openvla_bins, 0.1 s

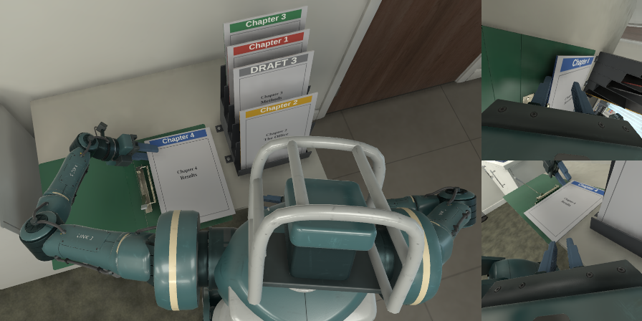R 57 121 1198, -84 -8 53, 31 -87 37, 20. L -277 -24 1289, 68 6 73, 67 -45 -59, 40. Base. Camera 1235, 5 -37 -93

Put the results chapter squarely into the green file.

128 128 128 128 128 128 46 125 128 124 128 128 128 93 128 128 128
